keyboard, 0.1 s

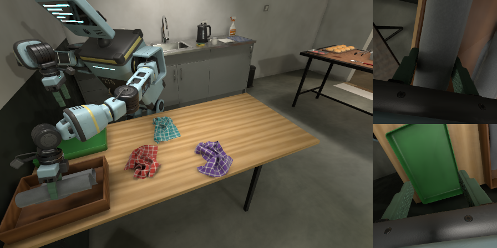R -578 374 733, 1 100 -1, 25 -1 -97, 70. L -483 547 375, -12 95 -29, -36 23 90, 49. Base. Camera 681, -2 59 81, 100 4 0

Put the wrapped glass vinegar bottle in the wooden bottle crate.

L> x10
